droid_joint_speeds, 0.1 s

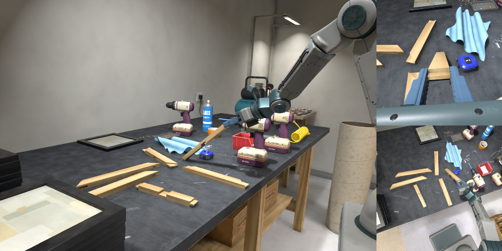R joints 1 15 -30 125 -53 -30 -136, 596 -199 206, 87 -10 -49, -11 -99 1, 30. Torso joints 555. Base. Camera 201 787 402, 50 -84 -20, -86 -52 3

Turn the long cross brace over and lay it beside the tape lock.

[0.09, 0.40, -0.03, 0.17, 0.15, -0.40, -0.25, 0.75, 0.000, 0.000, 0.000, 0.00]
